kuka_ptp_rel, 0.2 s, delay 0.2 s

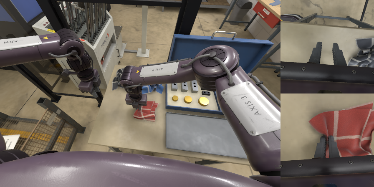R joints 90 -11 -122 71 -65 10 -6, 448 61 15, 0 -9 -100, -1 -100 9, 7. L joints 108 58 -117 110 -76 5 49, 445 283 141, 0 0 -100, 100 -1 0, 24. Torso joints 767. Base. Head 7 56. Camera 127 12 647, 56 7 -83, 12 -99 0

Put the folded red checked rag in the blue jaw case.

R: PTP_REL {A1 0.12, A2 0.12, A3 0.07, A4 0.51, A5 0.04, A6 -0.56, A7 0.38}
R: GRIP(1.4)
